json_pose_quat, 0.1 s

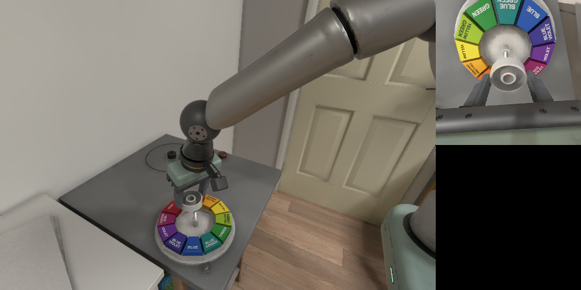R 592 205 919, 20 -8 -98, 39 92 1, 57. Base. Camera 353 525 1302, 40 -76 -51, -88 -48 3
{"arm": {"position": [0.592, 0.205, 0.919], "rotation": [0.105, 0.198, 0.975, -0.018], "gripper": 0.057}, "base": [0.000, 0.000, 0.000]}

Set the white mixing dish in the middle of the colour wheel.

{"arm": {"position": [0.579, 0.208, 0.913], "rotation": [0.101, 0.209, 0.972, -0.022], "gripper": 0.054}}
